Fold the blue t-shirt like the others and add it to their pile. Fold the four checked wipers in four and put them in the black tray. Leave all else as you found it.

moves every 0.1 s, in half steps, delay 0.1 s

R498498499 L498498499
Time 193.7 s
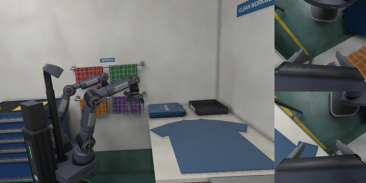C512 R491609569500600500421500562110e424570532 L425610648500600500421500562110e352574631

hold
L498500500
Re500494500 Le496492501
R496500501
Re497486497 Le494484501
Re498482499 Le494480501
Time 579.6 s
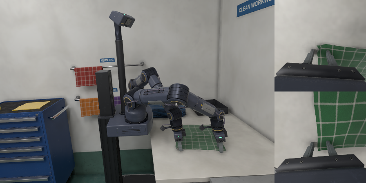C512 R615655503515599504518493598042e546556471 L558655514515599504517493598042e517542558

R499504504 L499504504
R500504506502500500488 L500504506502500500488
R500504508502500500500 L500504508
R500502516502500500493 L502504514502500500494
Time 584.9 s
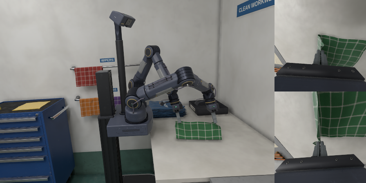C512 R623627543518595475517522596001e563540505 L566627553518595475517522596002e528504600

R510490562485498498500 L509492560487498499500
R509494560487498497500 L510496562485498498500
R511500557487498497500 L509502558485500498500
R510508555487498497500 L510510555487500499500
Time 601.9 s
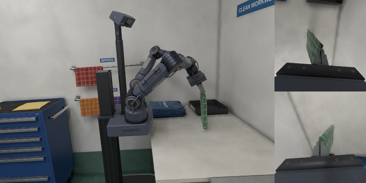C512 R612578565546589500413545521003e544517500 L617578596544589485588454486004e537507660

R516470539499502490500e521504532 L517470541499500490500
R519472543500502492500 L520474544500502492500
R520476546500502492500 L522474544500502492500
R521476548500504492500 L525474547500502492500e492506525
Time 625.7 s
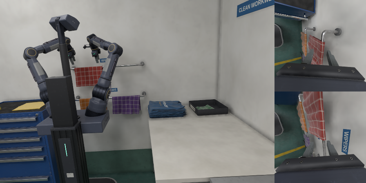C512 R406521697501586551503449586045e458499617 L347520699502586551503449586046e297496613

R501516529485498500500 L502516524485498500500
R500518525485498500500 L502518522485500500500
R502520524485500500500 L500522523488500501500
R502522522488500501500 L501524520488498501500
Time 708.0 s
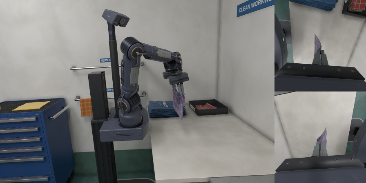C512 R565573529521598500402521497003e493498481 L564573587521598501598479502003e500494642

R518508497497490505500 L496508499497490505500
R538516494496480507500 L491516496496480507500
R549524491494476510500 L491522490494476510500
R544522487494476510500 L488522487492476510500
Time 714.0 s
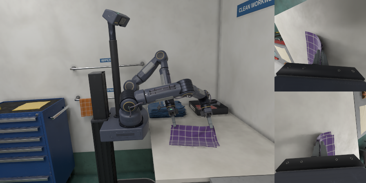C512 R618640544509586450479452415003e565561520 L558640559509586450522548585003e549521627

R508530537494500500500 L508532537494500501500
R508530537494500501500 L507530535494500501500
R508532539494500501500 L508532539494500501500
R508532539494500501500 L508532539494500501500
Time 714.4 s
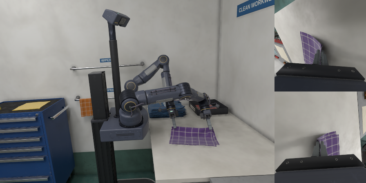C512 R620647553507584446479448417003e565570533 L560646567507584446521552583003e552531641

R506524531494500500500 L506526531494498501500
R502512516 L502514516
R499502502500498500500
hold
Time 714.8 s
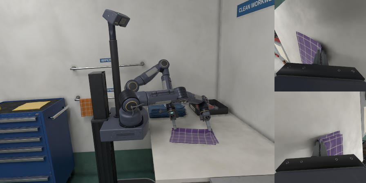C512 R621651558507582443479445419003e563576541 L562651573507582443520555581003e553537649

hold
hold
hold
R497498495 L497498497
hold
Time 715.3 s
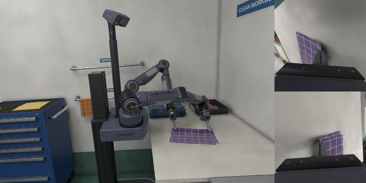C512 R621651558507582443480445419003e563575540 L562651573507582443520555581003e553537649

L497500497
hold
hold
R497496495500500500509 L497496495500500498509
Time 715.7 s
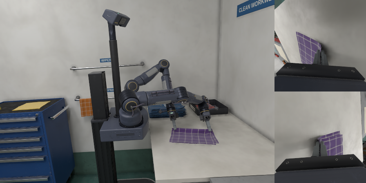C512 R621651557507582443480445419003e563575540 L562651573507582443520554581003e553537648

R496494491500500500520 L496492491500502498521
R495492489 L495492489
R495492489500500500532e502498485 L497492488500500500532
R497492488e502498485 L495492489
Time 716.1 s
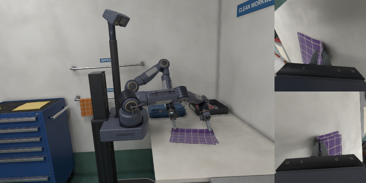C512 R620650556507582443480445419014e564574538 L561650571507582443521555581023e553536647

R497492488e503498489 L496494491
L497496495
R496492499 L498492499
R496464509 L495464514
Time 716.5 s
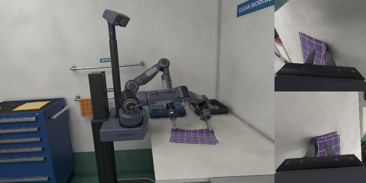C512 R620649554507582443480445419035e564573535 L561649570507582443521555581035e553534645

R495434520501502498500 L494434526
R495434520503506497500 L495434528503504497500
R496456509505512497503 L499454519505512497503e464492553
R499476494511520493503 L505472511509520494500e481508540
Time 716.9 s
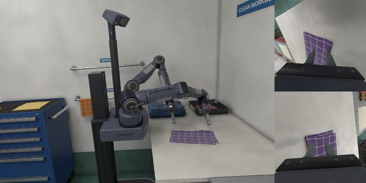C512 R619638558507583444477447418035e564566536 L560637575507583444523553582035e545529654

R499484488516524490500 L513482509512524491500e490508527
R496490478518528489500 L520484505513528488500
R495490474518530489500 L526486506513528488500
R496490470518528489500 L533488506513528488500
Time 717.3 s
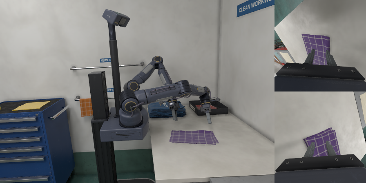C512 R619635554503589454455460420038e565562527 L565633577503588452544542579038e542530660

R497492466518528489503e502490437 L536488505513528488503
R498494461518530489500 L540490504513528488500
R500494459518530489500 L545492505513528488500
R500494459518530489500 L549492504513530488500
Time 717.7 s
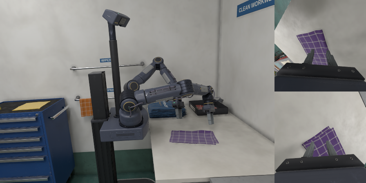C512 R620633546502594466436475427041e565558513 L574631578501592460563530571041e544533659

R498496461518528489500 L548494502513528488500
R499498463518528489500 L550496502513528488500
R497498466518528489503 L548496502513528488503
R498498469516530492500 L548496502513528488500e522520480
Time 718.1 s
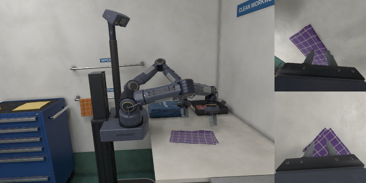C512 R620633539504598478420490440041e562555499 L585630579501595469579518558041e549536655

R497498474517530494500 L546498501513530488500e524524479
R496500476514530497500e491508463 L543502497511532493500
R495502474512532499500e494512470 L543504491507532496500
R495506479511534501500e494512477 L543506483507532496500
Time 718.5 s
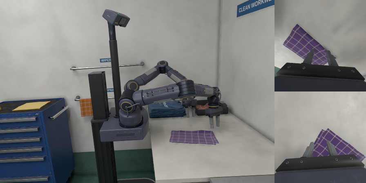C512 R620633533503599488408498460044e560556491 L595631579500597477592510539044e554542651

R493506479511534501500 L545508476507534496500
R491508480511534503500 L546512470508534498500
R489510480511534503500 L545514466506532499500
R489512482511534501500 L547516459506534499500
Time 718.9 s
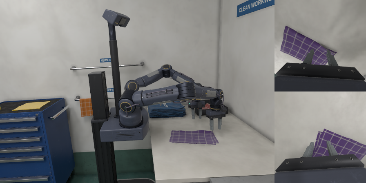C512 R618635529499600495402498481044e559557487 L604633573496598482598507518044e559548644

R489514482511534501500 L549518456507534496500
R489514482511534503500 L552520452507534496500
R490516484511532503503 L552520452507534496503
R488518487511532501500e491520473 L553524449507534496500
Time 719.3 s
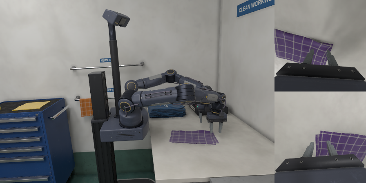C512 R617638525497600504400497507044e556558481 L615637564493599487600506493044e565557628

R489518488509532502500 L550524452507530496500
R492510492506520500500 L529516470503520497500
hold
R497498503500500500500 L499498504500500498500
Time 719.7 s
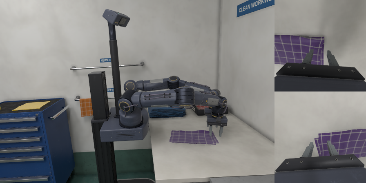C512 R615642523498599510403495524047e554561476 L623642555493599493597505475047e566568607

L499498502
hold
hold
hold
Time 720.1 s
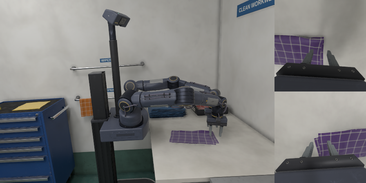C512 R615642523497599510403495524047e554561476 L623642555493599492597505475047e566568607

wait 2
L497498503
R499498502 L497496503
R499498504 L497496505
hold
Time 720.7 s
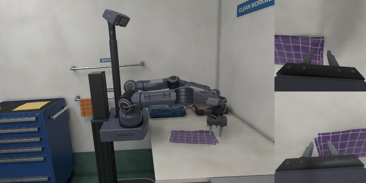C512 R615642523497599510403495524047e554561476 L623641556493599492597505475047e566567607

hold
hold
R500512506 L497514505500500500497
R501526512500500500503 L496528509
R504534515 L497536513500500502500
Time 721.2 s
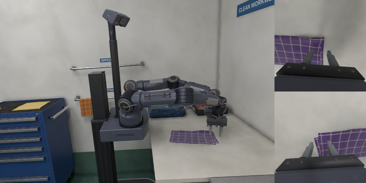C512 R615644524497599510403495524047e555563477 L623643556493599493597505475047e566569608

R504534515500500502504 L497536513
R503532514 L497536511
R501530512 L497532511502500500500
R500518508 L496518507
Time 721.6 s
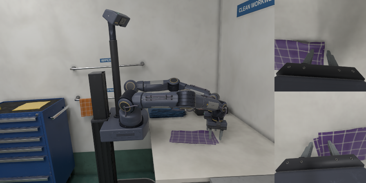C512 R617651527496599510403494524051e557567480 L623651559492599493597506475044e566573608

L497504503
hold
hold
R499500502
R499502502 L498502500
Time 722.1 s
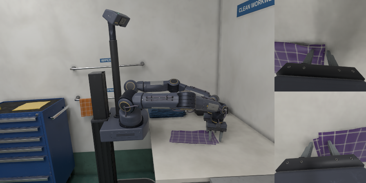C512 R617653528496599510403494524051e557568481 L623653559492599494597506475044e566573608

R496504501 L498504500
R496506501 L496506501
R498506500 L496506501
R499504502498500500500 L497506503
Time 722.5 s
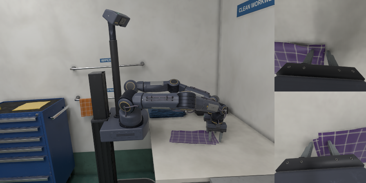C512 R617654528496599510403494524051e558569481 L623654559492599494597506475044e566574608

R497504503 L496504501
R497504503 L496504501
R497506503 L496506501500500500497
hold
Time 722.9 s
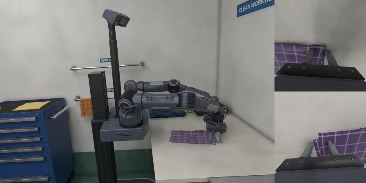C512 R617655528496600509403494524051e558569481 L623655559493600494597506475044e566575607

R495506503500500502493 L496504501499500502492
R493506504 L492504502
R489506505502498501485 L490504502500500502490
R486504503 L486504503
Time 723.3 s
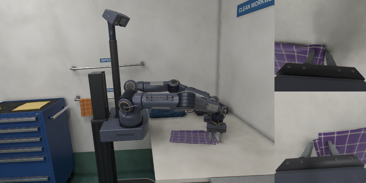C512 R617655528497600509403495524043e558568481 L623655559493599493597505475031e567574608

R483504504501500504492 L486504503500500502493
R483504504 L485504504
R487504505500500502492 L486504503500500502494
R487504505 L488504503
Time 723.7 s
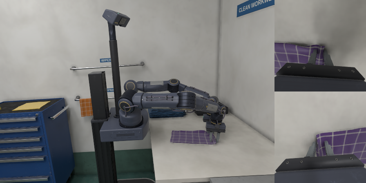C512 R615655528496599509403494524029e557568481 L622655559493600493597505475024e567573609

R488504503500500500493 L490504502498500500494
R490504502 L491504504
R490506502500500500494 L491504504500500500497
R488504503 L490504502
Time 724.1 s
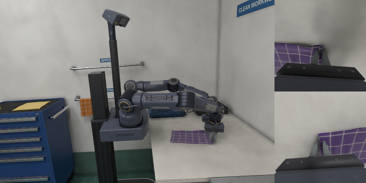C512 R613655529496599510403494524009e557567480 L620655560492599493597506475009e567572612

R490504501500500500495 L490504502
R490504501 L490504502
R490504501 L493504504
L495504503
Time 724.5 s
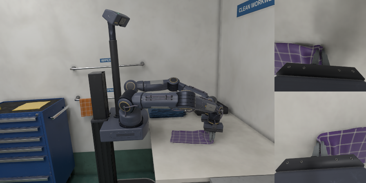C512 R612655529496599510403494524003e557567479 L619655560492600493597506475008e567572612

hold
hold
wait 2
L497502503500500502500
R494500501 L496500501
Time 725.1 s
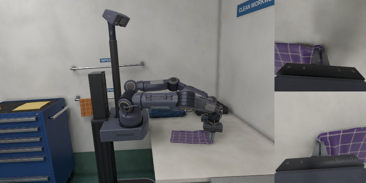C512 R611655529496599510403494524003e556566479 L619655560492599494597506475008e567571613

R494498501 L496496501
R494496501 L496494501498500500500
R496496501
R496494501 L496494501
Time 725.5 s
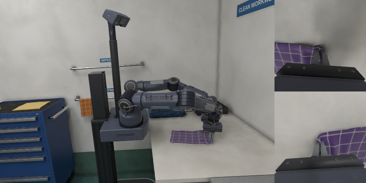C512 R611654530496599510403494524003e556566479 L618655560491599493597507475008e567571613

R494482501499500496500 L494482501499498494500
R490470502498500490500 L490468502498498490495
R486462503497502488500 L485460506498500490500
R485462504498502490500 L483462506498500490500
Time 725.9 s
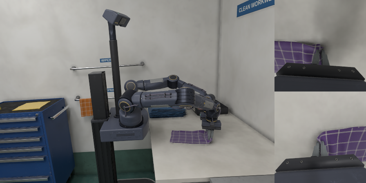C512 R609649530501600508403499524003e554560477 L617649560496600492597501476007e567564618

R487462505498500492500 L485464506498498490500
R485462506498500492500 L485462504498498490500
R483464504498502490500e487472491 L485464504498500492500
R483466504498502492500 L485466506498500492500
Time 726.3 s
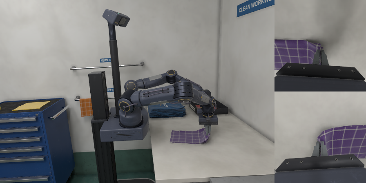C512 R606641531508599507403506525003e551552475 L614641561503599490597494476004e565555624

R488478503499500494500 L489478505
hold
L498498500
hold
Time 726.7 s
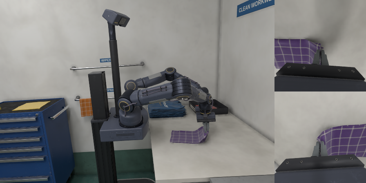C512 R605639531510599506404508525003e550550474 L612639562505599490597492477004e564553626

hold
hold
R488472503499500496500 L488474501499500494500
R479446505498502490500 L476446504497498488500e484456527
R471432507497502488500 L472432505497498486500e479448532
